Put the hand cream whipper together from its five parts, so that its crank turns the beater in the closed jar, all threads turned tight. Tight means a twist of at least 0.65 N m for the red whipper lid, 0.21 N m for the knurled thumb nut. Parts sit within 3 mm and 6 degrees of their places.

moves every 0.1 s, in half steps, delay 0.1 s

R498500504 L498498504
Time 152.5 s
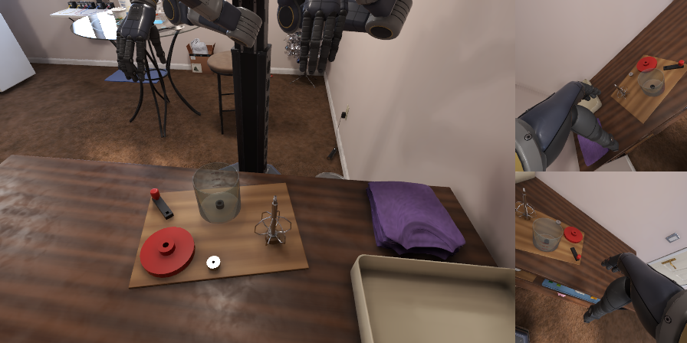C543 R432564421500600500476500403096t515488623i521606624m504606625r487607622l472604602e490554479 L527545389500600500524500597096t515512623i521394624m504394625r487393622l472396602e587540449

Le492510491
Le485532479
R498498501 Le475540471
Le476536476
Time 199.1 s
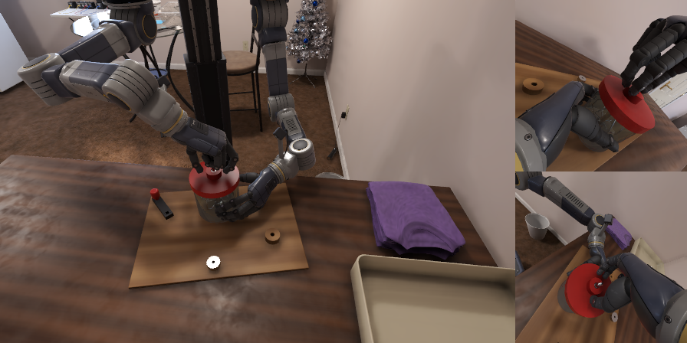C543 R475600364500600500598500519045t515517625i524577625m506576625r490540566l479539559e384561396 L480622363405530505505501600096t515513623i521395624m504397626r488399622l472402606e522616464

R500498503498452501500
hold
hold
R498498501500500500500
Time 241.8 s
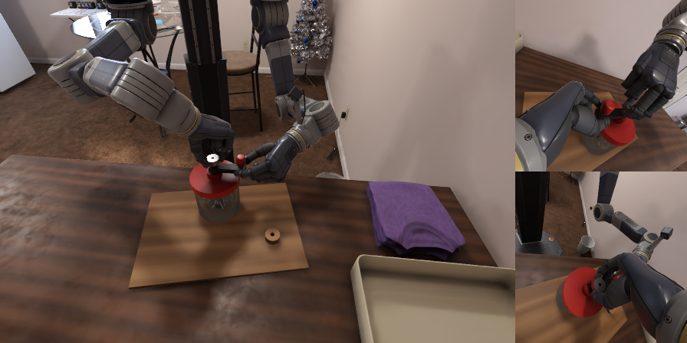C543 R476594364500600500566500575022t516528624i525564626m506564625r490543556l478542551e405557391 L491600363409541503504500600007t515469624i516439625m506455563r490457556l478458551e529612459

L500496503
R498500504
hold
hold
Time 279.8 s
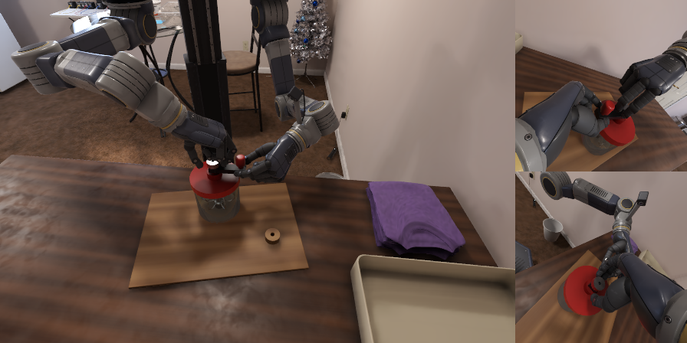C543 R475595364500600501593500537037t515521624i524572625m506573625r490541566l479539560e389553393 L491600363409541503504500600007t515468624i515439625m506455563r490457556l478458551e529612459

R501498504498438501500
R500500503498468501500
R500498503498490501500
hold
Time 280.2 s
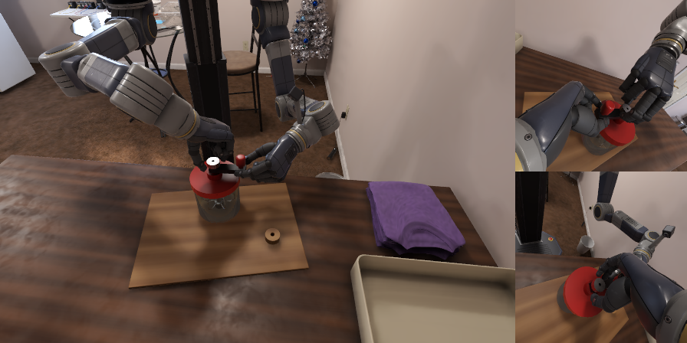C543 R475595364500600500566500575037t515521624i524572625m506573625r490541566l479539560e403553391 L491600363409541503504500600007t515468624i515438625m506455563r490457556l478458551e529612459

hold
Rt500503500i500498500m500496500
Rt500509500i500492500m500495500
Rt500505500i500497500
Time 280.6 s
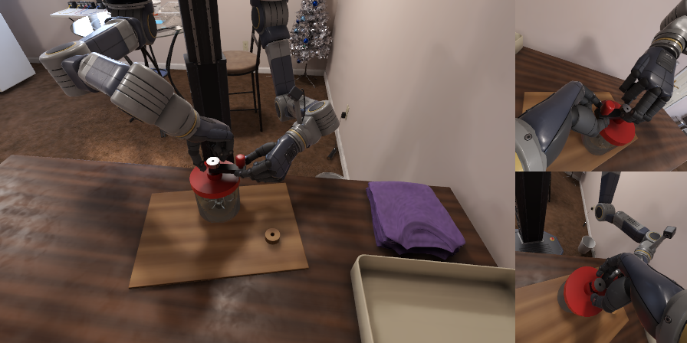C543 R475595364500600500565500576034t515523624i524571625m506571625r490541566l479539560e403553390 L491600363409541503504500600007t515468624i515438625m506455563r490457556l478458551e529612459

Ri500497500m500495500
Rt500498500i500501500m500498500
Rt501513497i499493499m500493498r500500499l500501499
Rt503526491i498487496m500488494r500500497l501500497
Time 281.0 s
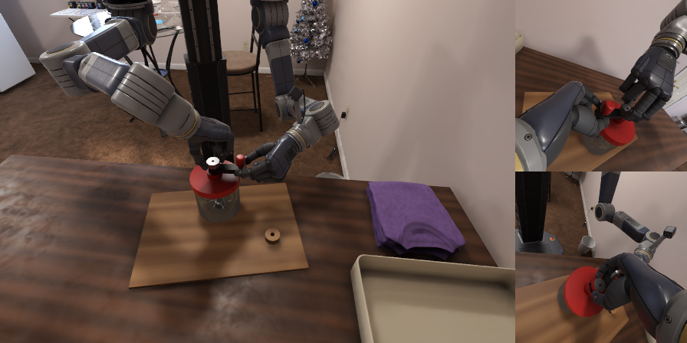C543 R475595364500600500565500576027t515526624i524568625m506567626r490541566l479539560e403553390 L491600363409541503504500600007t515468624i515438625m506455563r490457556l478458551e529612459

Rt502518495i499491498m500491496l501501497
R498498501500504500500t501519494i499490497m499490496r500500497 Lt506463482
R498498501500524500500t502522493i499489497m499489496r500500497l501500498e474496504
R498500504500550500500t502523491i498488496m500488495l500500498
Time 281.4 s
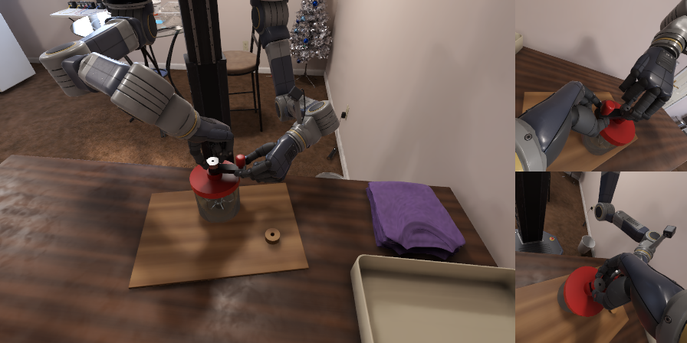C543 R475595364500600500568500573022t516529623i524566625m506566625r490541563l479540556e401552391 L491600363409541503504500600007t515468624i515439625m506455563r490457556l478458551e529612459

R498500504500574500500t502524491m500488495r500500497l500500498
R498498504499594498500t502525490i498487496m500487495l500500498e413500522
R500498503499600498500t503528489i498486495m499486494r500501497l500501498
R500498503499598498500t503527489l500501498e433456526
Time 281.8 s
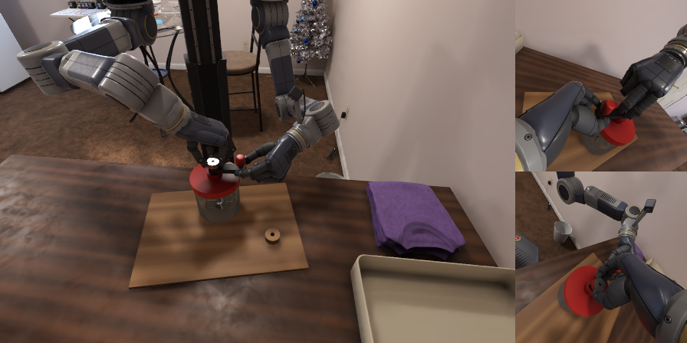C543 R475595364499600500598501521022t515530623i524566625m506567625r490540560l479540554e383552395 L491600363409541503504500600007t516469624i515439625m506455563r490457556l478458551e529612459

R503498503499590498500t503525490i498487496r500501498l500501498e457430521
R503498503499580498500t502524491m500487495r500501498
R501498502500574497500t502519493i498490497m500490496l500501499e499428511
R501498502500572497500t501514496i498493498m501492497l500501499
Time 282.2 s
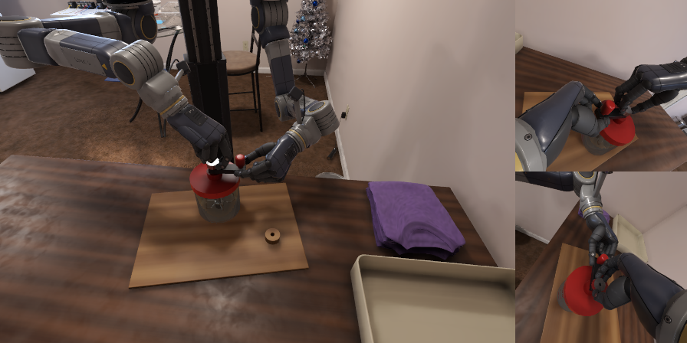C543 R475595364499600500593501463021t515530623i524566625m505566625r490542557l478541552e377540398 L491600363409541503504500600007t516469624i515439625m506455563r490457556l478458551e529612459

R500500503500572500500t501513496m500493497r499501499e525472495
R501500502500574500500e531522481
R501500502500586500500t501515495
R500500500500596500500t502520493i499490497m500490496
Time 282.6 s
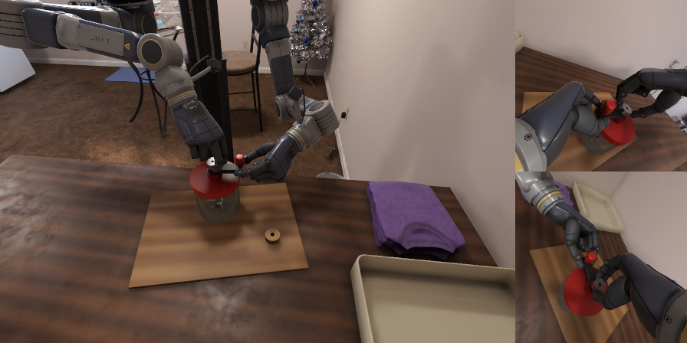C543 R475595364500600500560500420023t515529623i523566625m506567625r490543556l478542551e381533398 L491600363409541503504500600007t516469624i515439625m506455563r490457556l478458551e529612459

R501498502500600500500t503527490i498486496m500487495
R501498502500604500500t503532487i498483495m500484494
R500500500498604501500t503528489i498485496m500486495e609490488
R500500500500602503500t502523492i498489497m500489496
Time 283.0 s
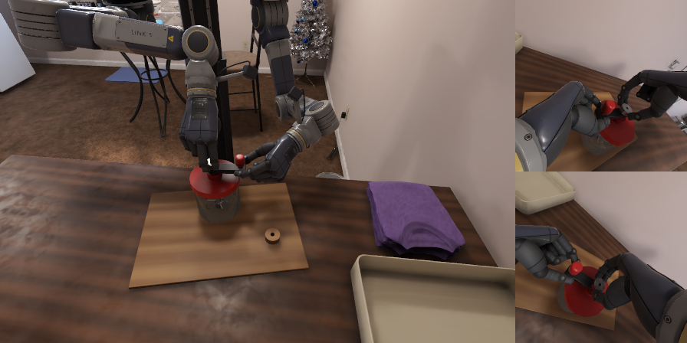C543 R476595364501600500478500402021t515529623i524565625m506566625r490543556l478542551e406531393 L491600363409541503504500600007t516469624i515439625m506455563r490457556l478458551e529612459

R498500501501602502500t503524491e598506500
R497500503500598500500e591488511
R496500501498582501500t503522492i499490497m500490496e574482516
R497500500500560500500t502520493i499491497m500491497e553492513
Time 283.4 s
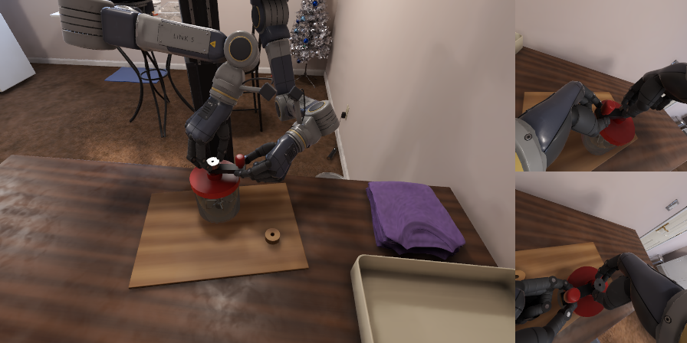C543 R476595364500600500422500438022t515529624i523565625m506566625r490543556l478542551e421530394 L491600363409541503504500600007t516469624i515439625m506455563r490457556l478458551e529612459

R498500501500530500500t502518494i499492497m500492497
Rm499493497
R496500501t502514496i498495498m499494498
Rt502512497i499496499m500495498
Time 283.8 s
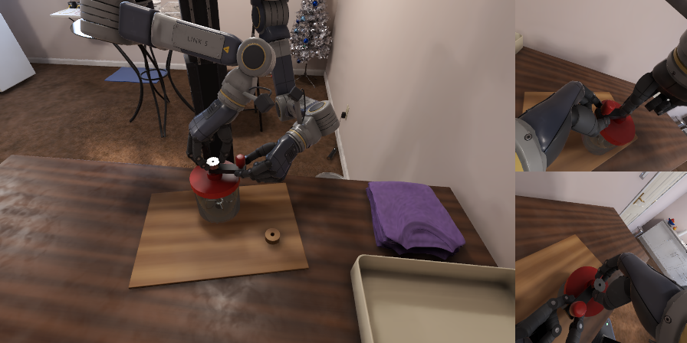C543 R476595364500600500408500461022t514529623i524565625m506566625r490543556l478542551e428529395 L491600363409541503504500600007t516469624i515439625m506455563r490457556l478458551e529612459

Rt502510498m500496499 Lt504463482
R497498503500498500500t500503500i500498500m500499500
R497498503500490500500t499500500i500501500m500501500
R498500501500470500500t500499500i500502500m500502500
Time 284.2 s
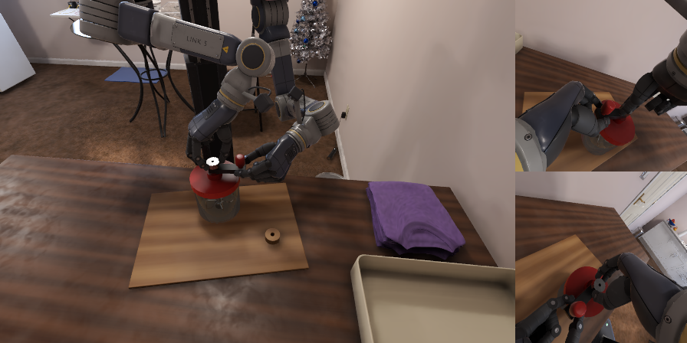C543 R476595364500600500408500461024t515527624i524565625m506566625r490543556l478542551e428529395 L491600363409541503504500600007t516469624i515439625m506455563r490457556l478458551e529612459

R498500501500450500500t500498499i500504500m500504500
R497498503500426500500t500496499i500505500m500505500e449474499
R497498503500410500500t500495500r500498503l500499501
R498498504500404500500t500495500i500503500r500498506l501498505
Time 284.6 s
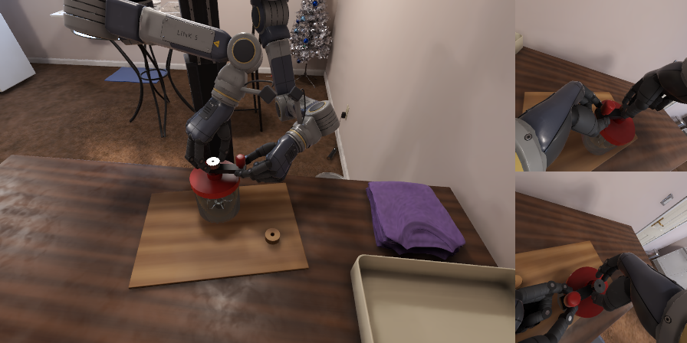C543 R475595363500600500436500423033t515523624i524570625m506571625r490543556l478542551e416523395 L491600363409541503504500600007t516469624i515439625m506455563r490457556l478458551e529612459

R500498503500402500500t500498500r500499505l500498504e405504500
R500498503502402499500t500500501r500500503l501499506
R500498503502402499500r500500502
R500498503500404497500r500500502l501499504e408518516
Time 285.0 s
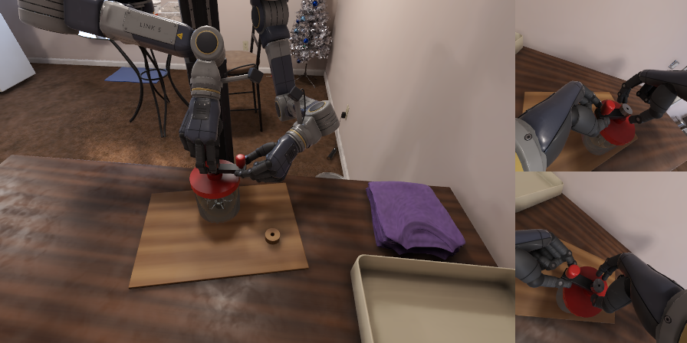C543 R475595364499600501506501400037t515520624i524572625m506572625r490541562l478540557e394525396 L491600363409541503504500600007t515469624i515439625m506455563r490457556l478458551e529612459

R500498503500408497500m500501500r500500502l500500502
R500498503500416497500r500500502l500500501e437534512
R500498500499424498500r500500502
R502498499499428498500
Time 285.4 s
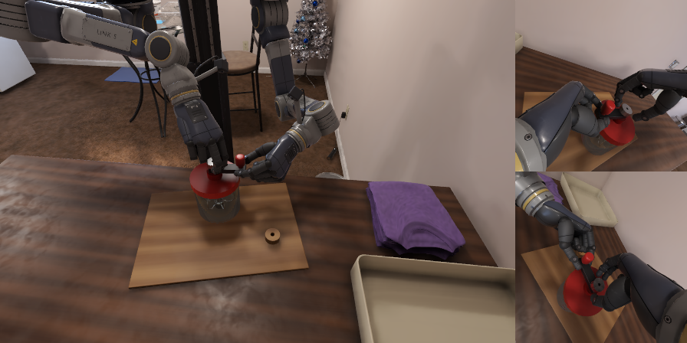C543 R475595364499600500562501422037t515521625i524572625m506573625r490541564l478539559e382529398 L491600363409541503504500600007t515469624i515439625m506455563r490457556l478458551e529612459

R500500500502428499500
R498498501500426500500r500499501e495582491
R500498503500422500500e517604486
R500500503500412500500
